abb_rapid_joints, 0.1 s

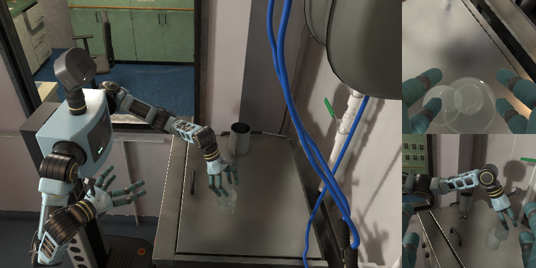R joints -7 34 61 134 -51 87 -124, 315 -285 1348, 47 88 -7, 88 -47 10, 112, tips 19 -66 131, 19 66 131, -19 66 131, -19 -66 131. L joints 69 -9 -48 59 34 -83 109, 630 -97 1157, 46 -26 -85, -50 -87 0, 55, tips 19 36 131, 19 -36 131, -19 -38 131, -19 38 131. Torso joints 830. Camera 616 -921 2067, -9 78 -62, 99 12 1
T_ROB_R: MoveAbsJ [-7.1,34.4,60.7,133.9,-50.9,87.3,-124.2], vmax, fine, tool0;
T_ROB_R: g_MoveTo 111.7;
T_ROB_R: Set_thumb [18.6,-65.8,131.2];
T_ROB_R: Set_index [18.6,65.7,131.2];
T_ROB_R: Set_middle [-18.6,65.7,131.2];
T_ROB_R: Set_ring [-18.6,-65.7,131.2];
T_ROB_L: MoveAbsJ [69.3,-9.2,-47.6,58.9,34.4,-82.8,109.0], vmax, fine, tool0;
T_ROB_L: g_MoveTo 55.2;
T_ROB_L: Set_thumb [18.6,35.8,131.3];
T_ROB_L: Set_index [18.6,-35.6,131.1];
T_ROB_L: Set_middle [-18.6,-37.7,131.3];
T_ROB_L: Set_ring [-18.6,37.5,131.3];
Set_torso [830.3];

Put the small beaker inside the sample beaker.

T_ROB_R: MoveAbsJ [-7.1,34.4,60.9,133.8,-50.9,87.4,-124.2], vmax, fine, tool0;
T_ROB_L: MoveAbsJ [67.7,-4.4,-46.0,63.0,34.1,-84.4,109.2], vmax, fine, tool0;
T_ROB_L: g_MoveTo 55.3;
T_ROB_L: Set_thumb [18.6,36.0,131.3];
T_ROB_L: Set_index [18.6,-35.6,131.4];
T_ROB_L: Set_middle [-18.6,-32.1,131.2];
T_ROB_L: Set_ring [-18.6,32.4,131.1];
